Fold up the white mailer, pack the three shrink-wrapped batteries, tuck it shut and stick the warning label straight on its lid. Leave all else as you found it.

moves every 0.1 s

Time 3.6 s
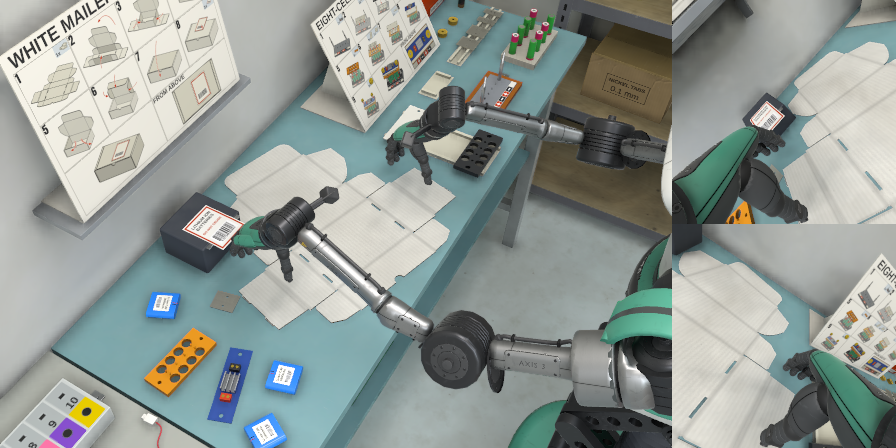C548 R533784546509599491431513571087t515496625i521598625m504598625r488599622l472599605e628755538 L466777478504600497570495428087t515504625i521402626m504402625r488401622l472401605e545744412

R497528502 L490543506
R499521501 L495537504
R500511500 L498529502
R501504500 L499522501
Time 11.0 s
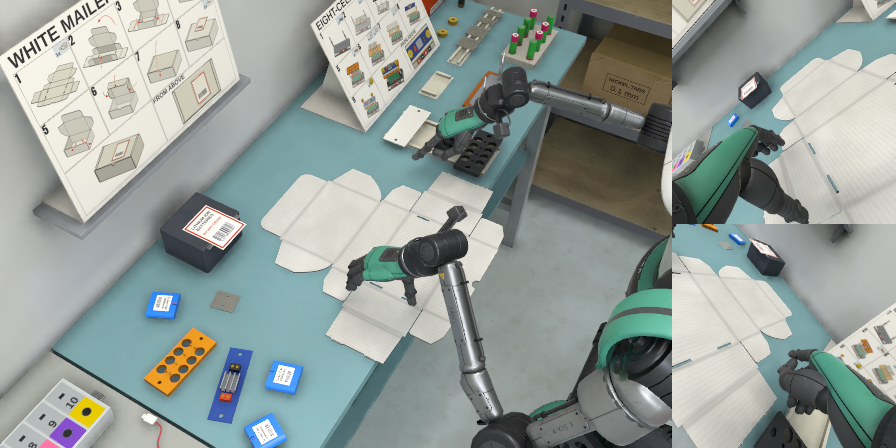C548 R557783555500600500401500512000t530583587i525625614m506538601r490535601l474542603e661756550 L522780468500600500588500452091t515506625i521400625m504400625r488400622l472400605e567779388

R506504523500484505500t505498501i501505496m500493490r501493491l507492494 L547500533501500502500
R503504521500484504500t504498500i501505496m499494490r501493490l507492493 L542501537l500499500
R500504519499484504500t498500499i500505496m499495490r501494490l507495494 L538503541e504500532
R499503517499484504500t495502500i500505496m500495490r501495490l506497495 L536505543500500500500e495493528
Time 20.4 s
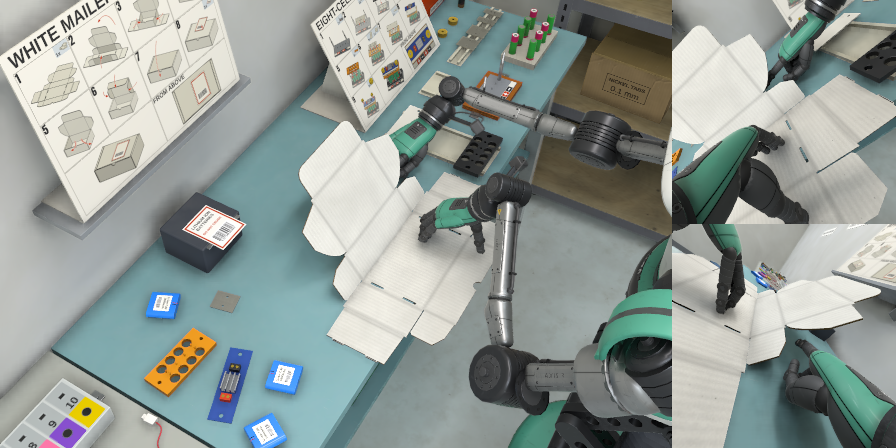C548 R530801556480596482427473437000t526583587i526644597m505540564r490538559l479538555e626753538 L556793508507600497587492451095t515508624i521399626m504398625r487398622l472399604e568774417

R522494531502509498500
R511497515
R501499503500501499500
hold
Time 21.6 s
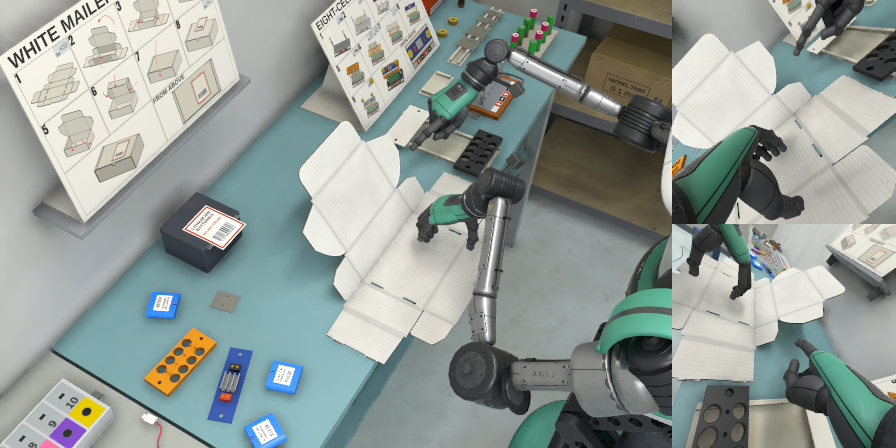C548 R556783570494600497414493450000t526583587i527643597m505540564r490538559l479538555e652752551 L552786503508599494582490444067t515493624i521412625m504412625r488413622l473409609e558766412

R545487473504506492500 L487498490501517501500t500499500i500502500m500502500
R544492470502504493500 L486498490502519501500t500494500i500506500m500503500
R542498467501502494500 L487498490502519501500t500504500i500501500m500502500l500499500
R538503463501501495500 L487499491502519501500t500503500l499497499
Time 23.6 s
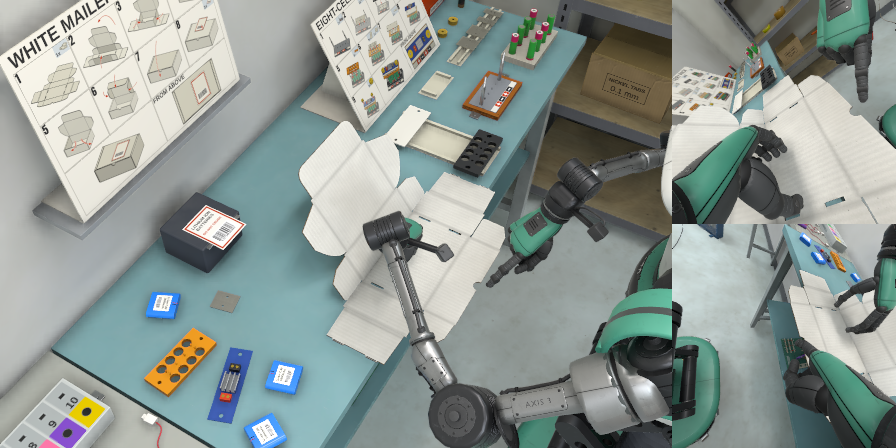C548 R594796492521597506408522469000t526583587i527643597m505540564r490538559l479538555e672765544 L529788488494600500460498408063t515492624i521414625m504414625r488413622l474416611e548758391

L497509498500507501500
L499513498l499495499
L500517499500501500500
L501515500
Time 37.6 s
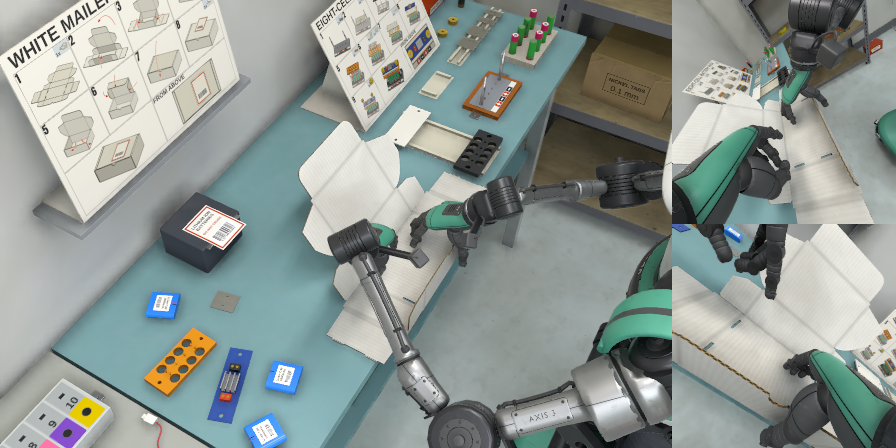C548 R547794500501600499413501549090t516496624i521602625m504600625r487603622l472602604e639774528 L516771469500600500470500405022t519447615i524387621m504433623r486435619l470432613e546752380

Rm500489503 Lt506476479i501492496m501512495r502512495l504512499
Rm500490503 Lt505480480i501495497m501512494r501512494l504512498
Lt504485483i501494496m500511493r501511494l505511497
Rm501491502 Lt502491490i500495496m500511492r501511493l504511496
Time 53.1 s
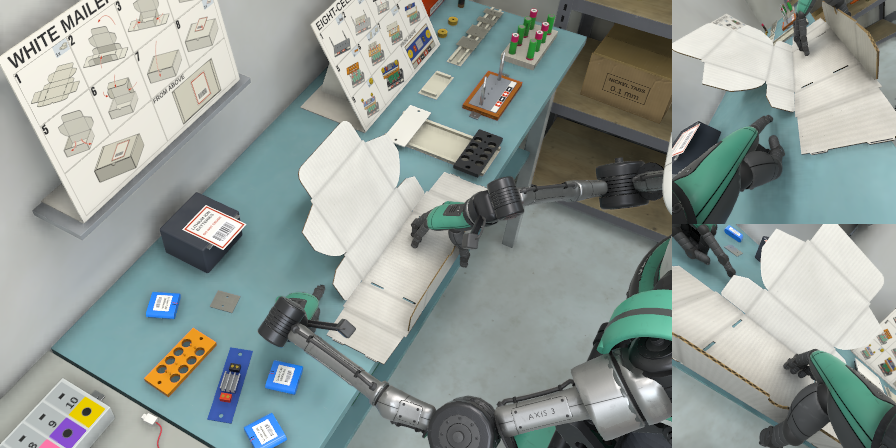C548 R548794499502600499413502549091t516496624i521602625m504603625r487603622l472602604e639774528 L484799452500600500487500401000t526416587i527357597m506460564r491463558l479462554e546753383

hold
hold
Rt501500500m500500502
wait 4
Rm501500502
hold
hold
hold
Rm500500502
hold
hold
Rt499500500
L503501504
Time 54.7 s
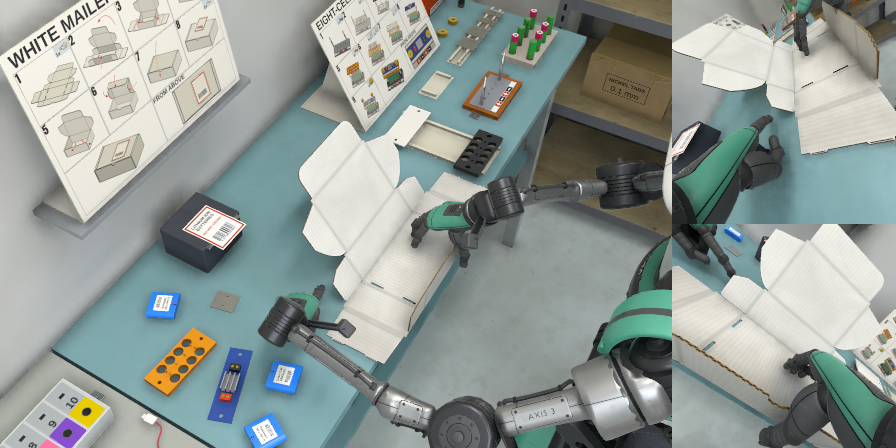C548 R548794499502600499413502549091t517496624i521602625m504602625r487603622l472602604e639774528 L484799452500600500487500401000t526416587i527357597m506460564r491463558l479462554e546753383

L511502509
R501510501 L517501509
L517499503
L517493495499500500500
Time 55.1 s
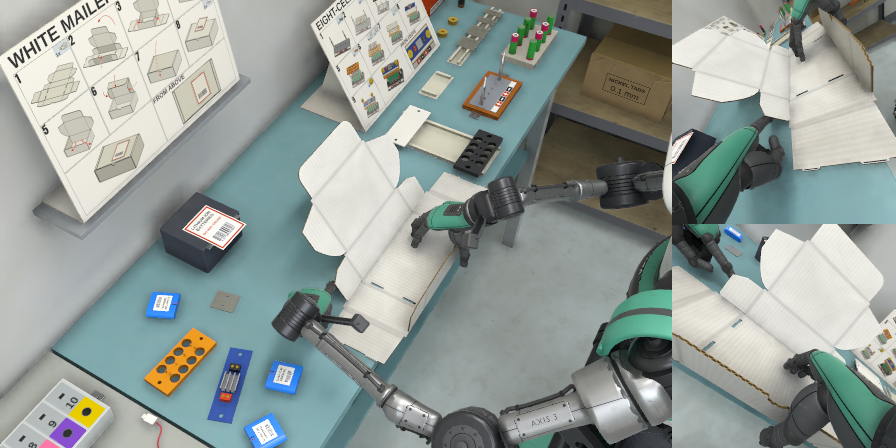C548 R548794499501600499413502549091t516496624i521602625m504602625r487603622l472602604e639774528 L490798454500600500487500401000t526416587i527357597m506460564r491463558l479462554e548756379

L519484490497500500500
L521481488495500500500i501500499
L523487490495499500500
L524493496495498500500i502499498
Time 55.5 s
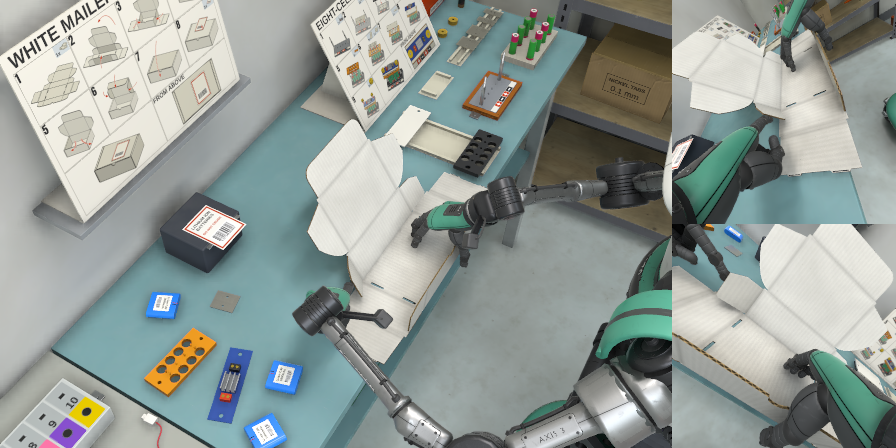C548 R548794499501600499413502549091t516496624i521602625m504602625r487603622l472602604e639774528 L499792449498600494488494401000t526416587i526357597m506460564r491463558l479462554e550755369

L524496502496497499500
L521495508496497499500i503499499
L518493512496496500500i503501502
Rt501500500 L516492516497495500500i502503505
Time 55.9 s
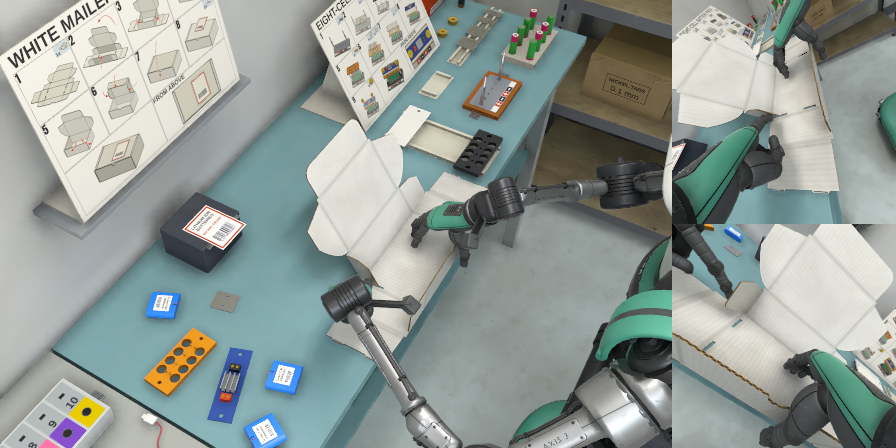C548 R548794499501600499413502549091t516496624i521602625m504602625r487603622l472602604e639774528 L509789451499599488494488401000t526416587i528357597m506460564r491463558l479462554e551755366

L515494518497494499500i501504505
L513497520497494499500i500502502
L512499522497495500500i499498498
L508502523497495500500i498495494
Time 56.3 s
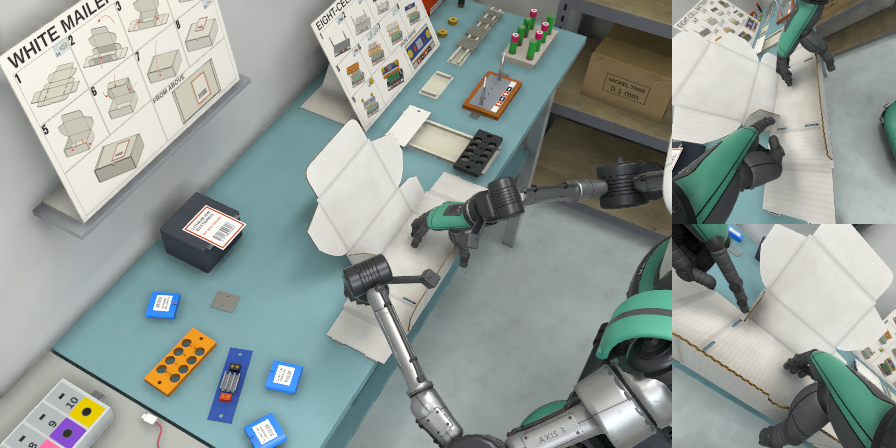C548 R548794499501600499413502549091t517496624i521602625m504602625r487603622l472602604e639774528 L515787459500599484502484401000t526416587i527360601m506460564r491463558l479462554e550756371

L504506525497495500500i497496494
L501507523497495500500i497496495
Rm500500501 L501505517497495500500i499496495
L508494506496492499500i502496495
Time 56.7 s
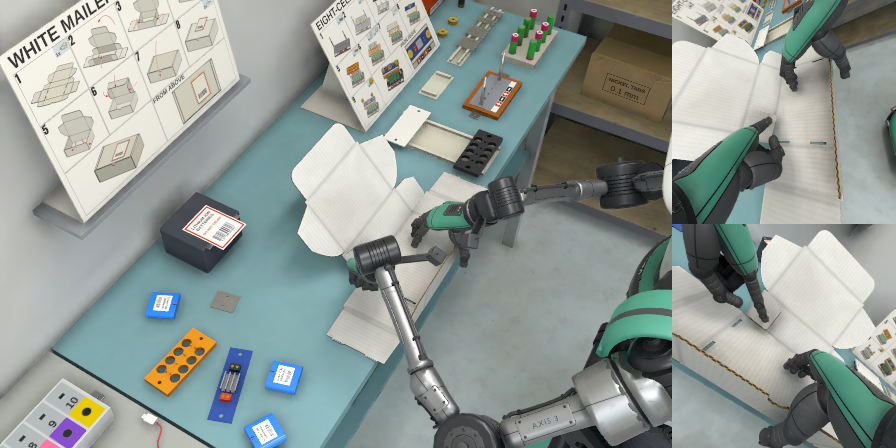C548 R548794499501600499413502549091t517496624i521602625m504602625r487603622l472602604e639774528 L517789467502598480510480403000t526416587i524356596m506460564r491463558l479462554e548757379

Rt499500500 L519479494495486499500i505497495e497492493
L524469486495485499500i507497495
L521466480494490498500i506497495
L514468474494494498500i501497496
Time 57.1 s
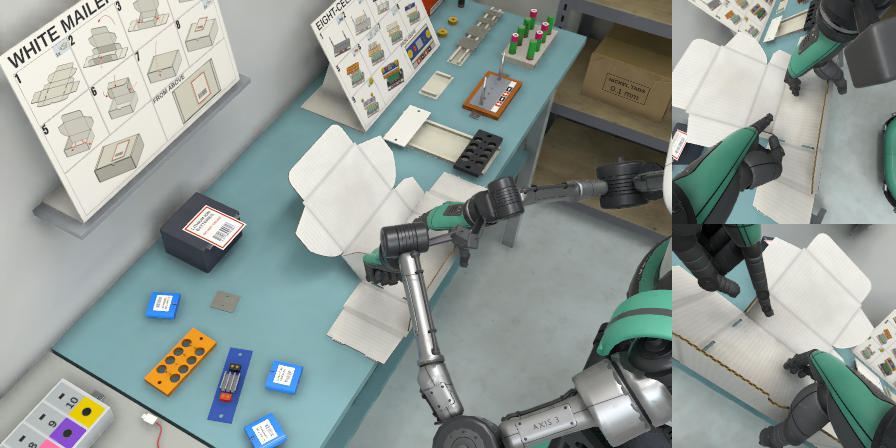C548 R548794499501600499413502549091t517496624i521602625m504603625r487603622l472602604e639774528 L525780463506597475526474407000t526416587i530354594m506460564r491463558l479462554e547753375

L507473468494497498500i497499498
L506482461494499497500i496500501
L509492454495501497500i497503504
L514499450496502498500i499504505
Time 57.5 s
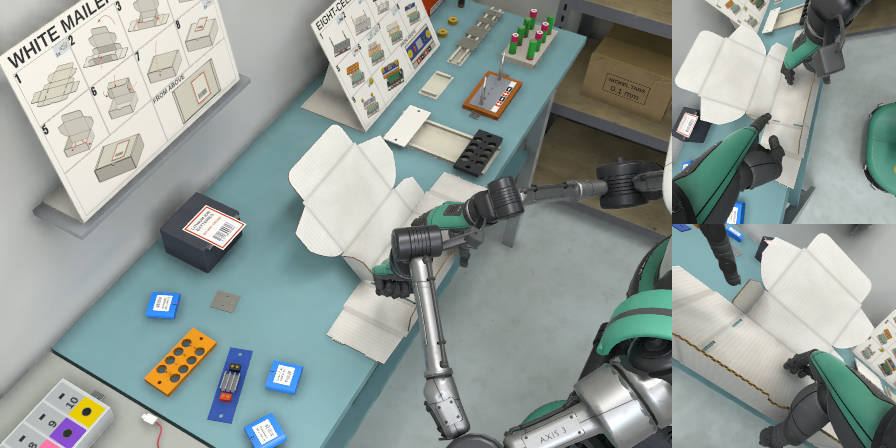C548 R548794499501600499413502549091t516496624i521602625m504602625r487603622l472602604e639774528 L530770445510594467529466411000t526416587i527353593m506460564r491463558l479462554e548748364

L518503450497503498500
L521511462
L525524481499502499500
L522529497
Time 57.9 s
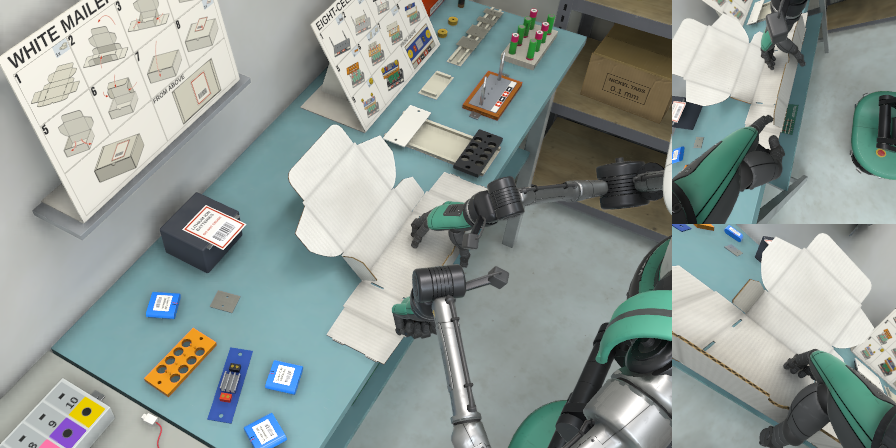C548 R548794499502600499413502549091t516496624i521602625m504603625r487603622l472602604e639774528 L538773430510593465526463411000t526416587i527357597m506460564r491463558l479462554e557743346

Rm499500502 L515526504
L502518506
L490509506
L480502509499500499500
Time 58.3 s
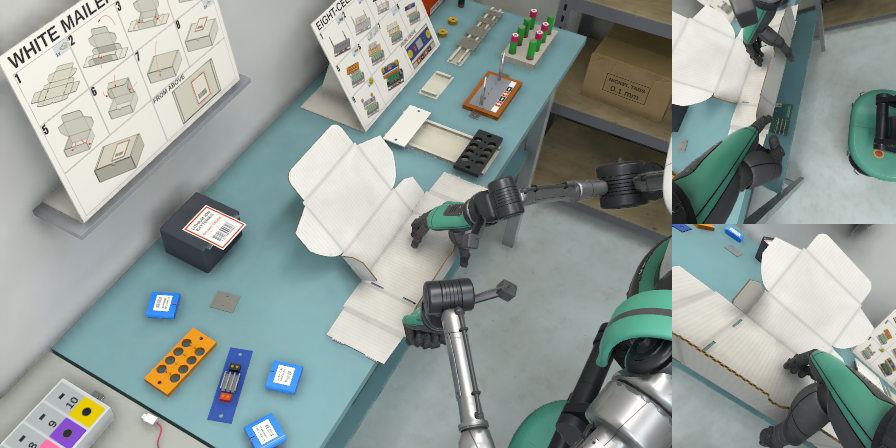C548 R548794499501600499413502549091t516496624i521602625m504603625r487603622l472602604e639774528 L542782431510593464525463411000t526416587i527357597m506460564r491463558l479462554e558746346

L478499513498500499500
Rm500499502 L479498516497500499500
L482497517497500500500i499499499
L486497520497500500500i497497497
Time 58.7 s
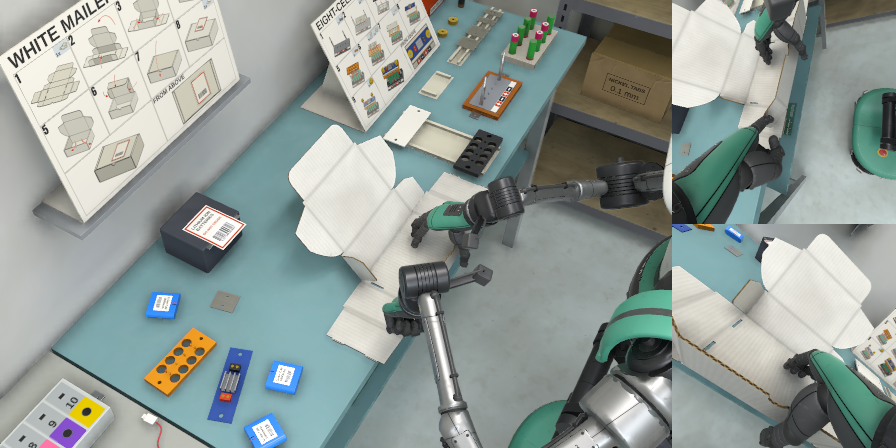C548 R548794499501600499413502549091t516496624i521602625m504602625r487603622l472602604e639774528 L534781436511592461524460412000t526416587i528358598m506460564r491463558l479462554e553750357

L490498524498500500500i496496496
L496498526497500499500i496496494
L503497524497500499500
Rm500500501 L508497523496500499500i501496495
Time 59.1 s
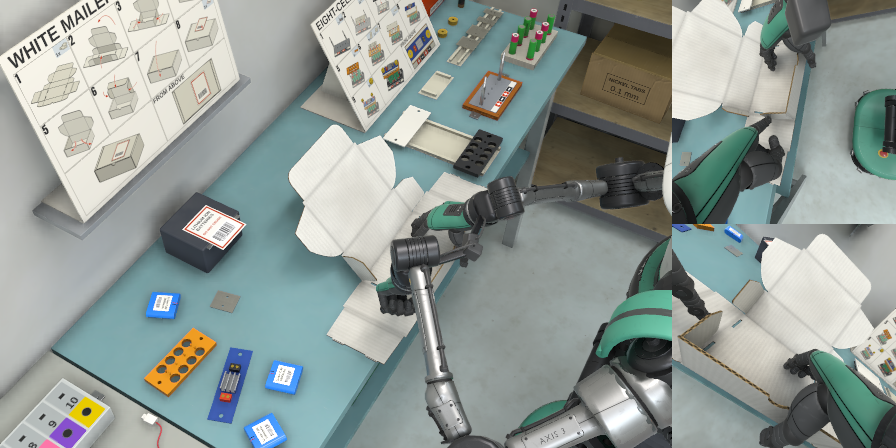C548 R548794499501600499413501549091t516496624i521602625m504602626r487603622l472602604e639774528 L532780446512589457524455414000t526416587i523356597m506460564r491463558l479462554e549753369

Rt501500500 L511497522495500499500i505496495e491497525
L513497520495499499500i509497495e491492521
L514497516496499499500i511497495e492489516
L518497512496498499500i510498495e493489511
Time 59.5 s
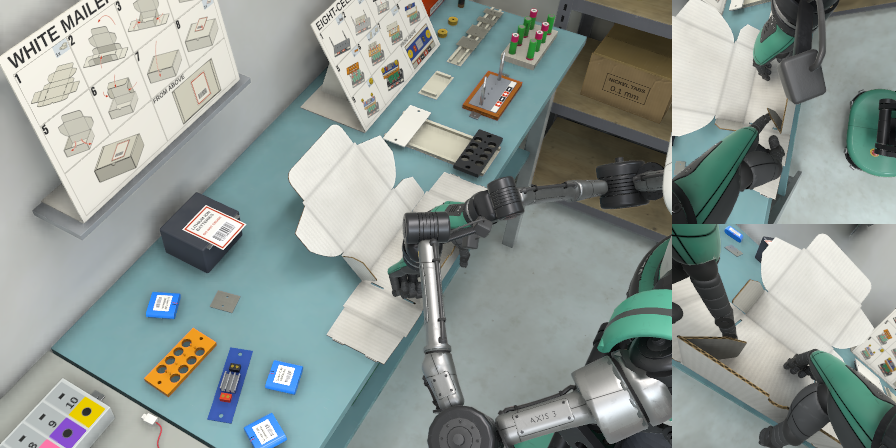C548 R548794499501600499413502549091t517496624i521602625m504602625r487603622l472602604e639774528 L537778453514586452524450417000t526416587i528354593m506460564r491463558l479462554e545750378

L522498507496496498500i505500499e494489506
L520499504i498499499e496492503
L510500502499498499500i491496495
L502501501i490496494
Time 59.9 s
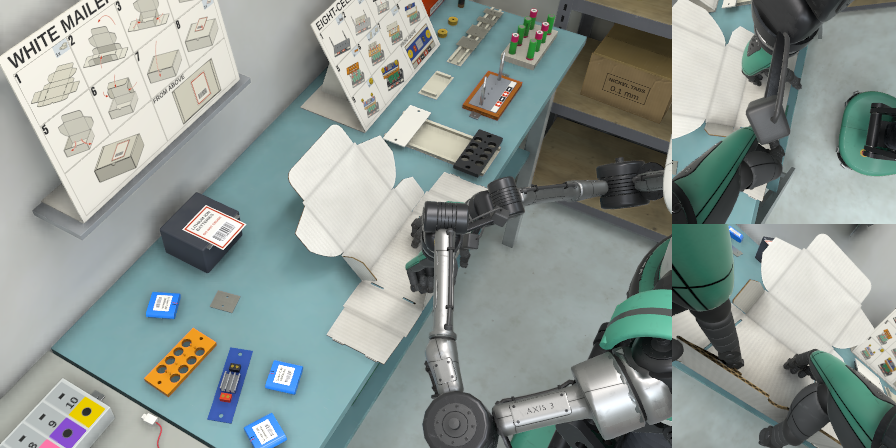C548 R548794499501600499413502549091t517496624i521602625m504603625r487603622l472602604e639774528 L546777456517584449527446420000t526416587i531353592m506460564r491463558l479462554e543747380

Rt499500500 Li490497495
Li493501501
Li499506508
Li507509513
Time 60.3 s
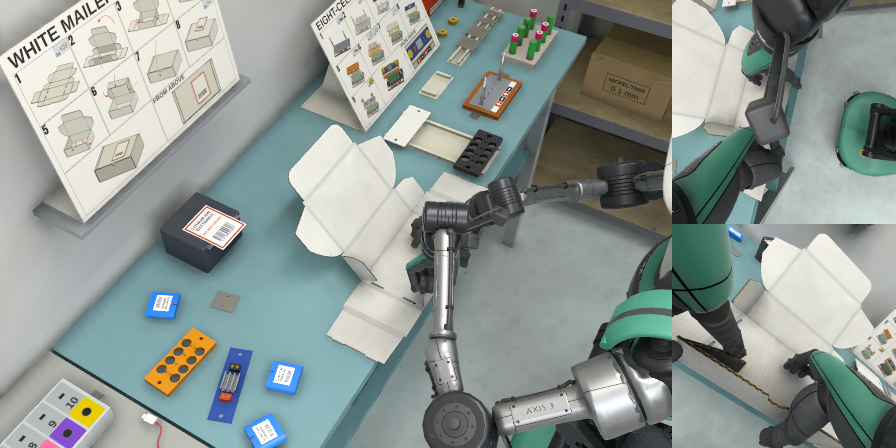C548 R548794499501600499413502549091t517496624i521602625m504603625r487603622l472602604e639774528 L546777456517584449527446420000t526416587i519350588m506460564r491463558l479462554e543747380

L498501501i509509512
Li509510512
Li509509509
Li507506506
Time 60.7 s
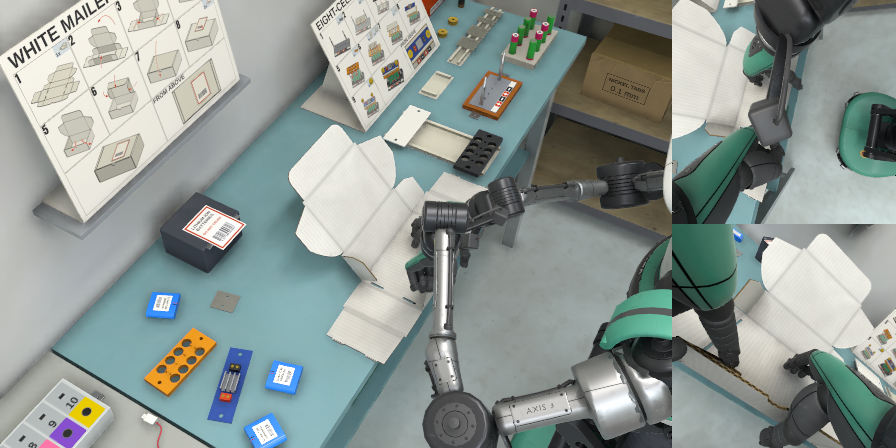C548 R548794499501600499413502549092t517496624i521602625m504603625r487603622l472602604e639774528 L546777456517584449527446420000t526416587i529357598m506460564r491463558l479462554e543747380

R500510501m500499502 Li504502501
Li500498497
Rm500498502 Li496496495
Li492496495
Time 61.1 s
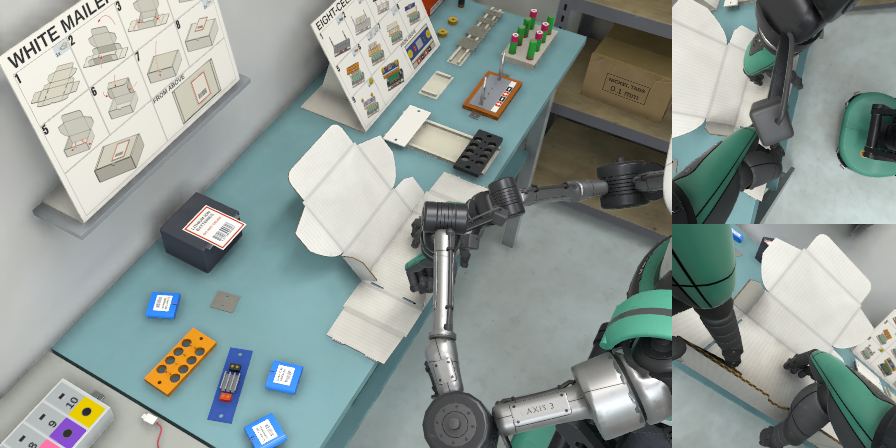C548 R548794499501600499413501549092t516496624i521602625m504603625r487603622l472602604e639774528 L546777456517584449528446421000t526416587i529356596m506460564r491463558l479462554e543747380

Li491498496
Li492501500
Li498504505
Li505505507
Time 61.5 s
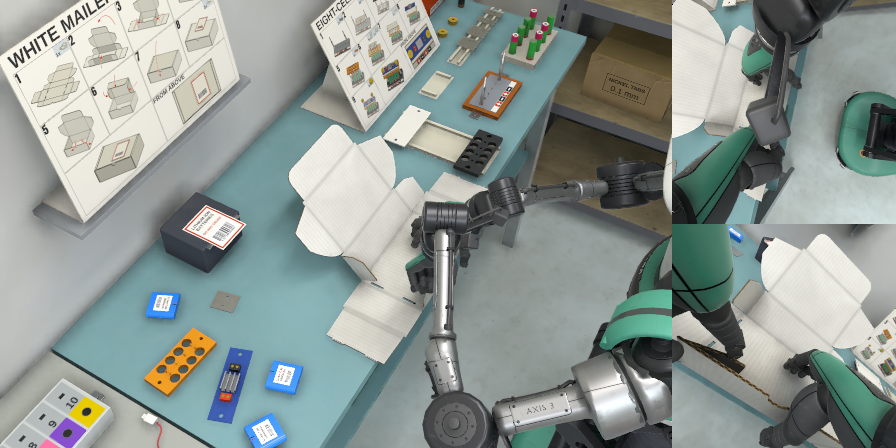C548 R548794499501600499413501549091t516496624i521602625m504603625r487603622l472602604e639774528 L546777456517584449527446420000t526416587i520354592m506460564r491463558l479462554e543747380

Li510504506
Li510504506
Li510505505
Li508504504
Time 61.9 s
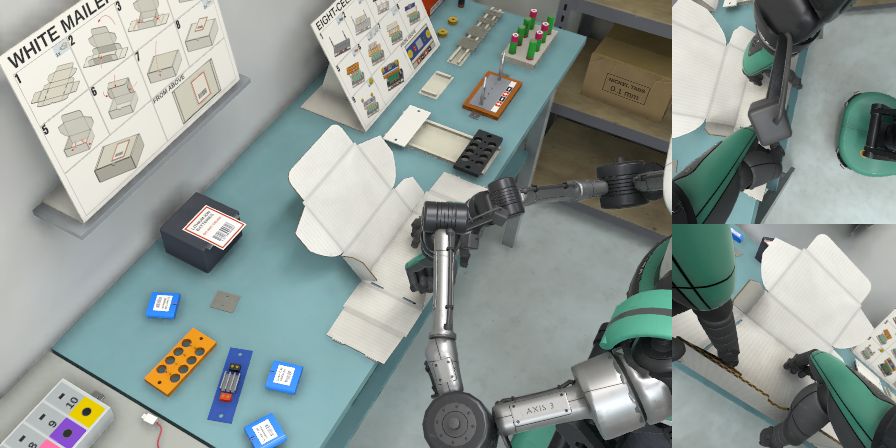C548 R548794499501600499413501549091t516496624i521602625m504603625r487603622l472602604e639774528 L546777456517584449528446420000t526416587i529357598m506460564r491463558l479462554e543747380

Li505503503
Rm501498501 Li501501501
Li498498497
Li494496495
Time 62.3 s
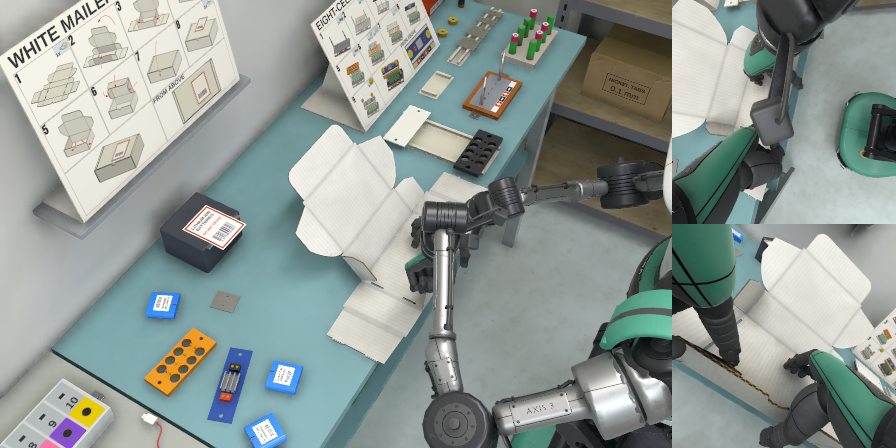C548 R548794499501600499413501549091t516496624i521602625m504603625r487603622l472602604e639774528 L546777456517584449528446421000t526416587i529356597m506460564r491463558l479462554e543747380

Li493496494
Li493498496
Li497500498
Li502503504
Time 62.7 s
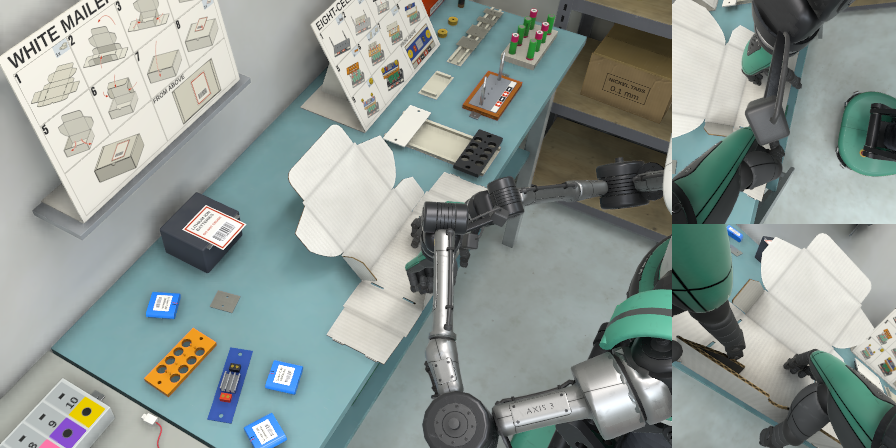C548 R548794499501600499413502549091t516496624i521602625m504602625r487603622l472602604e639774528 L546777456517584449527446421000t526416587i521354592m506460564r491463558l479462554e543747380

Li509505507
Rm500498502 Li510504506
Li510505506
Li508505505
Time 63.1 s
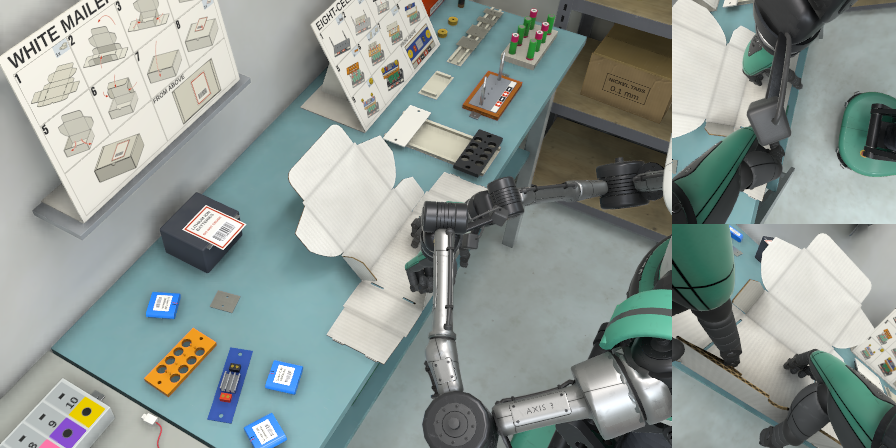C548 R548794499501600499413502549091t516496624i521602625m504603625r487603622l472602604e639774528 L546777456517584449528446420000t526416587i529357597m506460564r491463558l479462554e543747380

Li505504505
Li501503504
Li497502503
Li494499499
Li492496494
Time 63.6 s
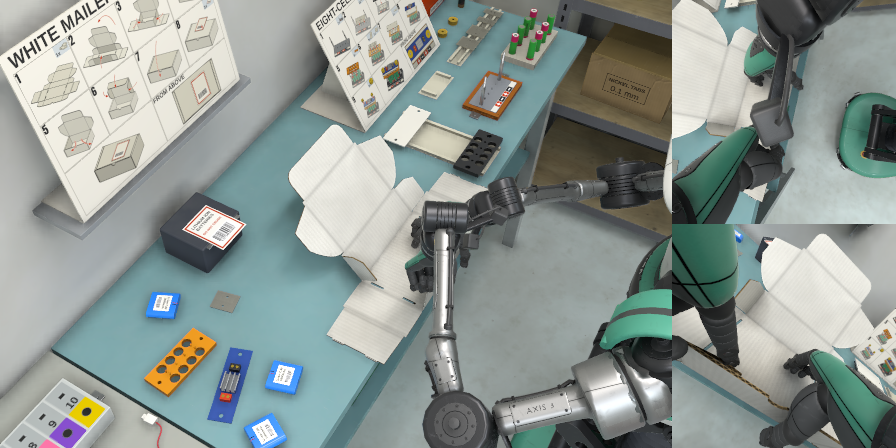C548 R548794499501600499413501549092t516496624i521602625m504603625r487603622l472602604e639774528 L546777456517584449528446420000t526416587i528356597m506460564r491463558l479462554e543747380

Li492496494
Rm500497502 Li495496494
Li501496495
Li508497495
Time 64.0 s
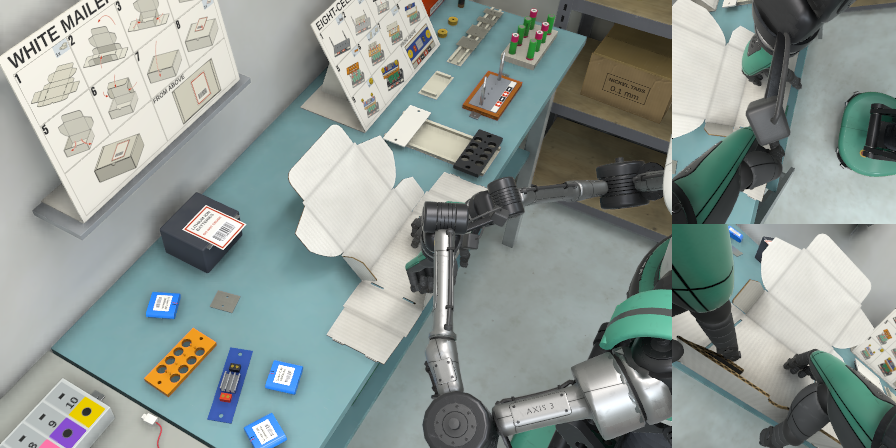C548 R548794499501600499413501549091t516496624i521602625m504602625r487603622l472602604e639774528 L546777456517584449527446420000t526416587i520353592m506460564r491463558l479462554e543747380

Li511497495
Li511500499
Li509507507
Li505510512
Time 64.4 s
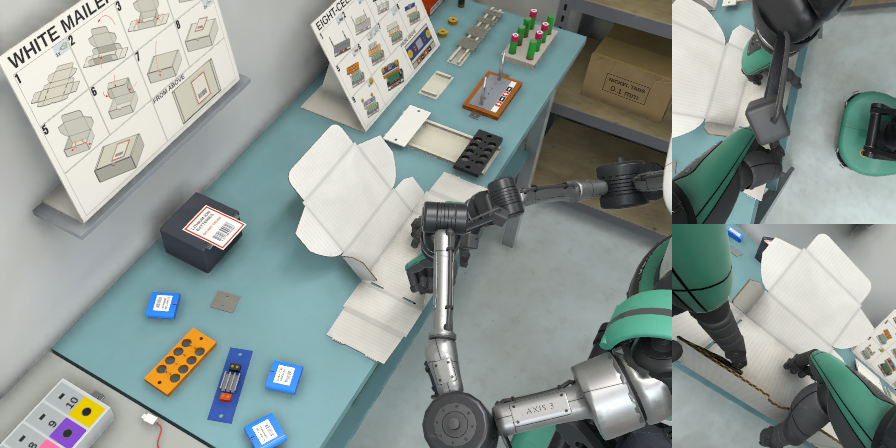C548 R548794499501600499413502549091t516496624i521602625m504602625r487603622l472602604e639774528 L546777456517584449527446421000t526416587i533352590m506460564r491463558l479462554e543747380

Rt501500500 Li499509511
Li493506508
Rm501497502 L499500500i489506508
L494492500501501500500i489506507e496489498
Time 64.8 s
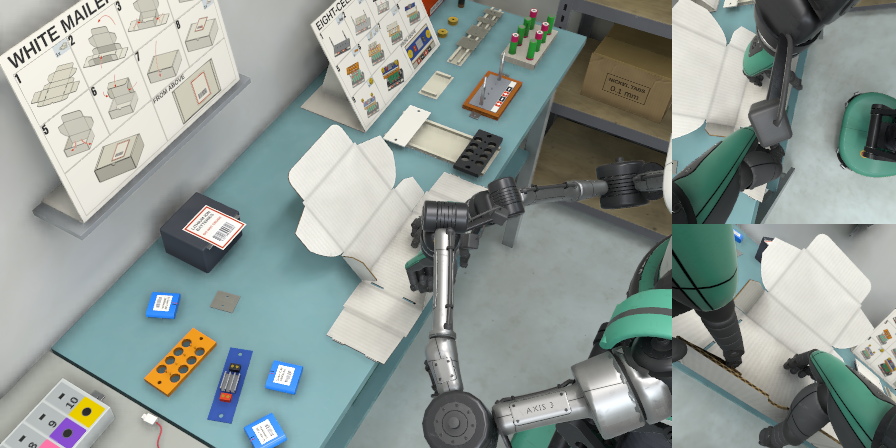C548 R548794499501600499413501549091t517496624i521602625m504602625r487603622l472602604e639774528 L546777456517584449527446420000t526416587i527358598m506460564r491463558l479462554e543747380

L488481502503501501500i490505505e494481497
Rt499500500 L487480498505501502500i495501500e497485490
L491486492508501502500i503495495e502493479
Rm500498502 L492495480512503503500i507495495
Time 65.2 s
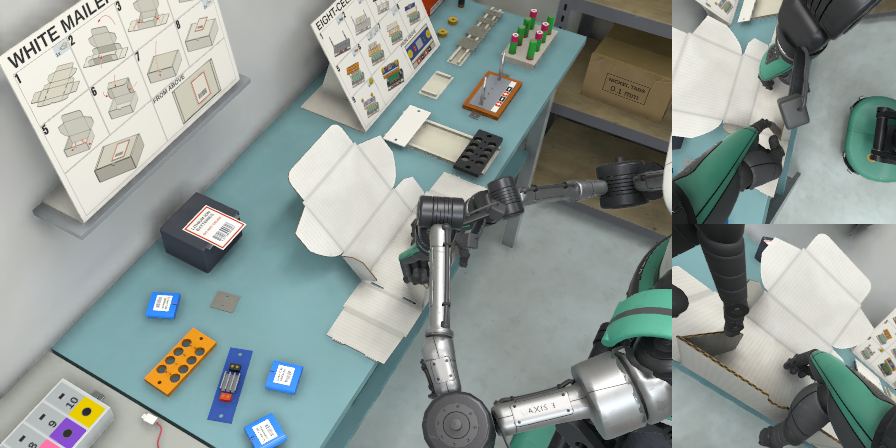C548 R548794500501600499413501549091t517496624i521602625m504602625r487603622l472602604e639774528 L542770455514588455527453416000t526416587i519360600m506460564r491463558l479462554e542741376

L492501470515505504500i507496496
L493506465517506504500i504499499
L494510465518506504500
Rm500499502 L495519465518505504500i501500500
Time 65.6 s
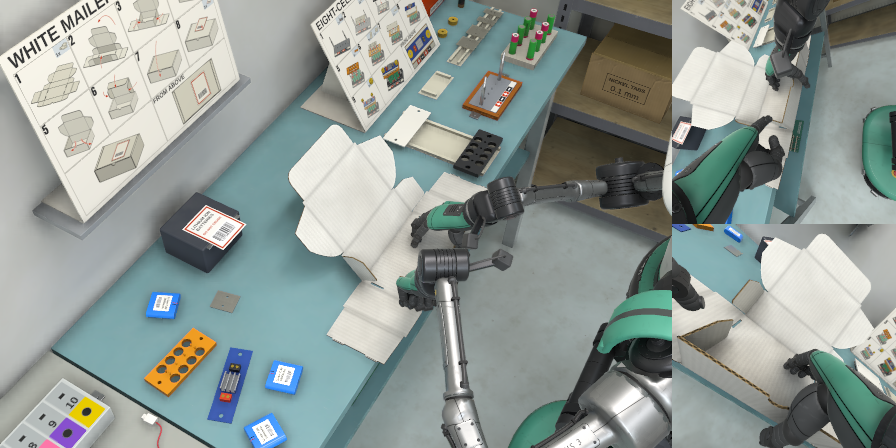C548 R548794499501600499413501549091t516496624i521602625m504602625r487603622l472602604e639774528 L539772442505597477522476405000t526416587i526356597m506460564r491463558l479462554e553738349

L497529464517505503500
L499539467517505503500
L500545473517503503500
L499551484517501503500
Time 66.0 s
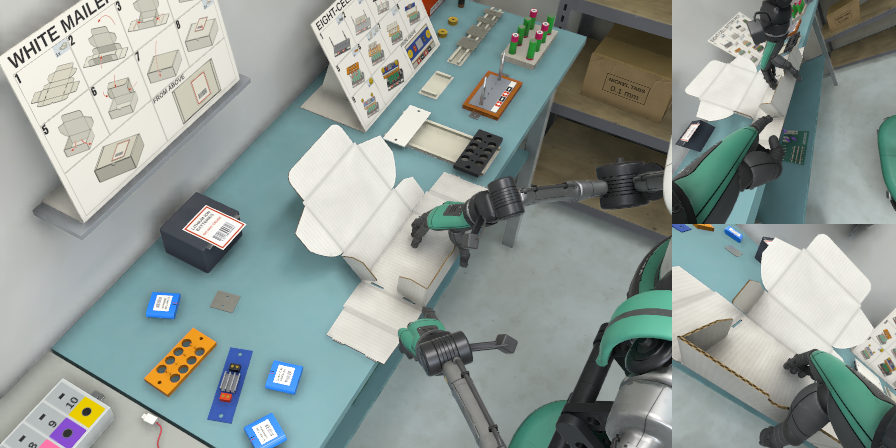C548 R548794499501600499413501549091t516496624i521602625m504602626r487603622l472602604e639774528 L539785430500600498516498401000t526416587i526356597m506460564r491463558l479462554e570720329

L497553496517500503500
Rm500498501 L496549502515500503500
L495542504512500502500
L493534505509500502500
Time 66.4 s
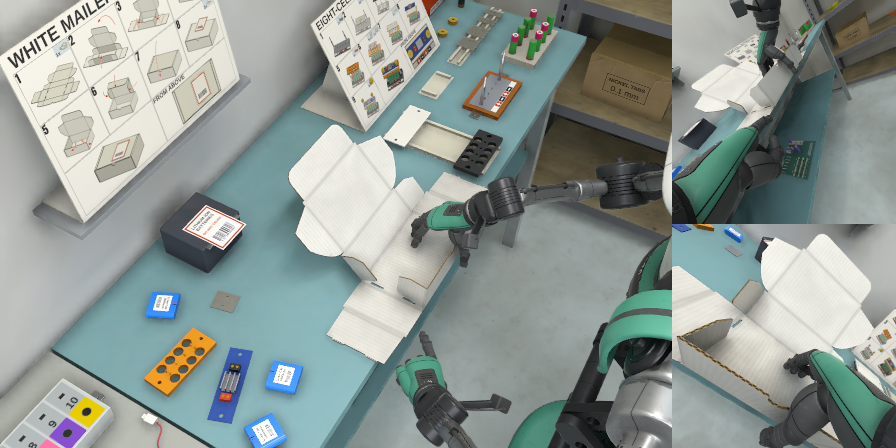C548 R548794499501600499413501549091t516496624i521602625m504602625r487603622l472602604e639774528 L538808430497597523514523404000t526416587i526356597m506460564r491463558l479462554e570724330

L487522508
L482510510502500501500
L483500510
L487494507
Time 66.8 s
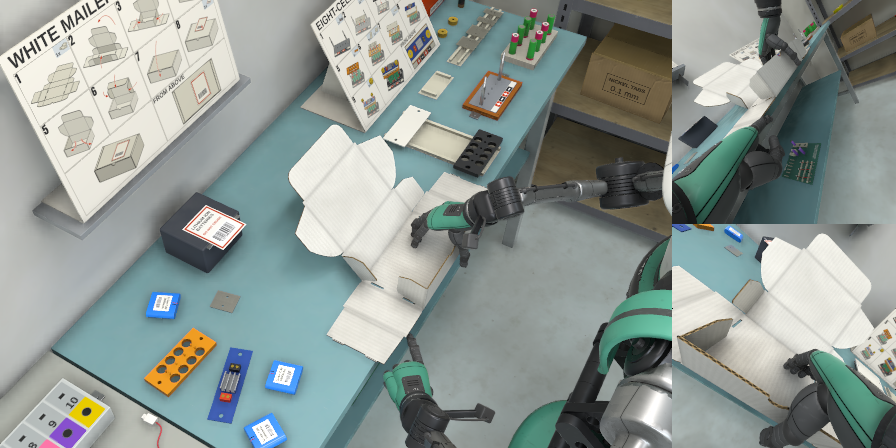C548 R548794499501600499413502549091t516496624i521602625m504602625r487603622l472602604e639774528 L532813433496596528514528405000t526416588i526356597m506460564r491463558l479462554e567732332

L493490504
L496488501
L498486501i498499498
L498484503i496498497
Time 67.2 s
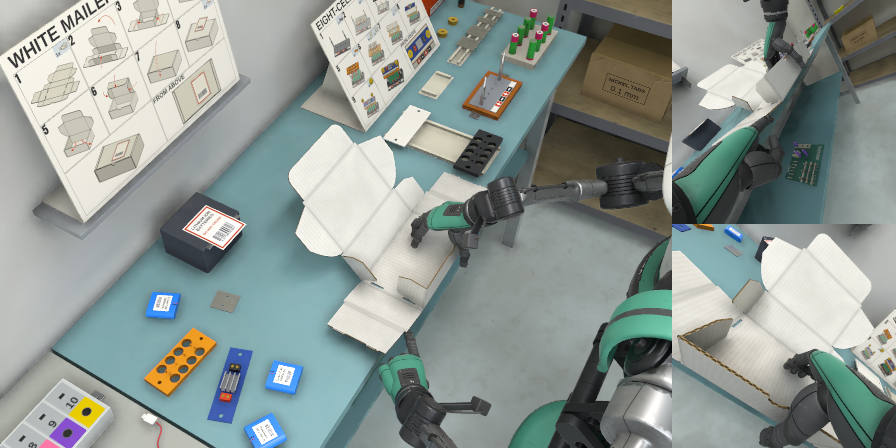C548 R548794499501600499413502549091t516496624i521602625m504602625r487603622l472602604e639774528 L531808434496596527514528405000t526416588i528358599m506460564r491463558l479462554e568730332

Rm501499502 L497483505i496496494
L497483506499499499500i495494493
L497482509497500499500i496494492
L496482511496500499500i499496495
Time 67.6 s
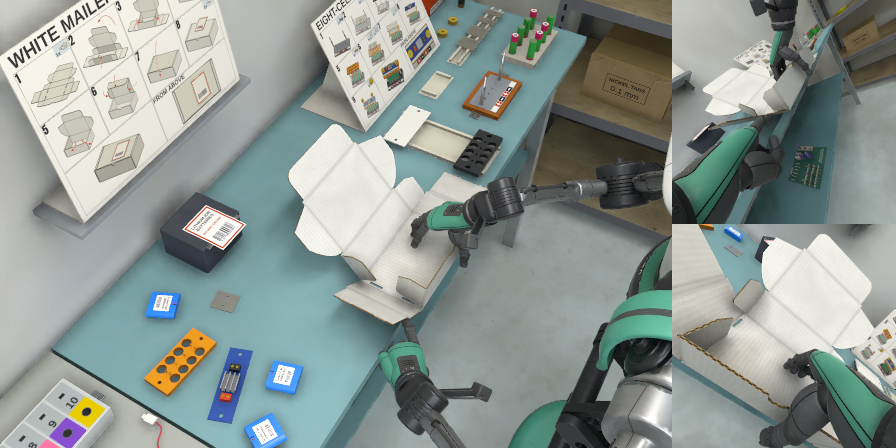C548 R548794499501600499413502549092t516496624i521602625m504603625r487603622l472602604e639774528 L530801436496597525514526404000t526416588i523355595m506460564r491463558l479462554e567728332

L496482515496501499500i504497497
L497483518495501499500i508500501
L498484522495502499500i510503504
Rm500498501 L498486523495503499500i510506506
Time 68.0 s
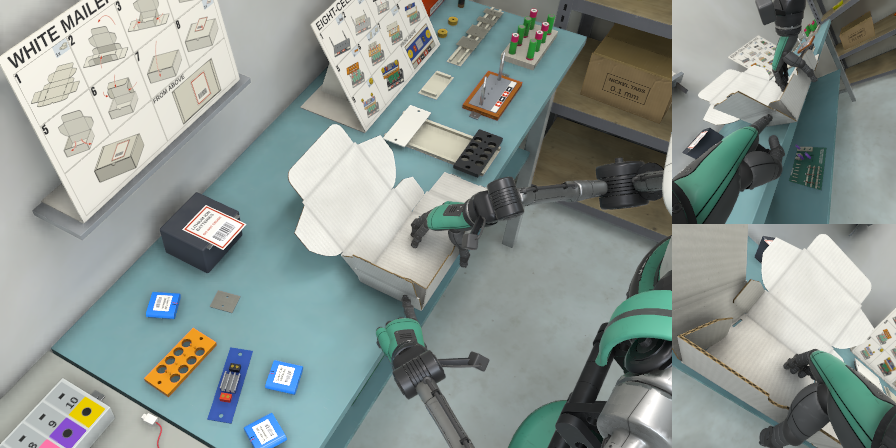C548 R548794499501600499413502549092t516496624i521602625m504603625r487603622l472602604e639774528 L529794442497598518513519403000t526416588i529356596m506460564r491463558l479462554e564732335

L498492515i506502502
L499498506i500496495
Rm500498502 Li491495495
Li490495495
